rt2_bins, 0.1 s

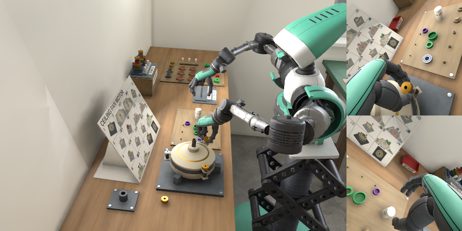R 449 -215 150, 0 1 -100, 100 1 0, 56, tips 15 11 124, 24 82 125, 7 82 126, -10 40 66, -21 39 60. L 409 97 104, -1 1 -100, -78 62 1, 20, tips 13 -30 124, 23 -65 125, 6 -64 125, -10 -42 56, -22 -42 51. Base. Camera 456 1283 926, 7 -85 -52, -99 -10 3

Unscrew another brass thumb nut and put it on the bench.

0 128 128 128 128 128 128 106 128 128 128 128 128 128 128 128 128 128 128 128 128 128 128 128 128 128 128 128 166 243 128 128 128 128 128 128 128 128 128 128 128 128 128 128 128 128 128 128
